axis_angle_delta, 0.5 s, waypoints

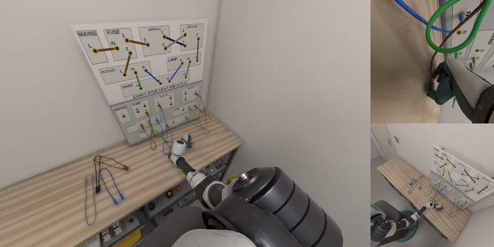R 487 -446 2, -19 -67 -72, 96 -28 1, 2, tips 17 34 107, 18 58 108, 6 43 74, -10 40 66, -22 39 60. Base. Head -39 43. Camera 55 -55 750, 57 -45 -68, -62 -78 0

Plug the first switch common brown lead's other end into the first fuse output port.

position: -0.2 0.0 1.9; rotation: 0.20 0.96 -0.21 0.4; gripper: 0.0; thumb: 0.2 1.0 -0.6; index: 0.2 -0.9 -0.5; middle: 0.0 0.0 -0.6; ring: 0.0 0.0 -0.5; little: 0.2 0.1 -0.5
base: 0.0 0.0 0.0
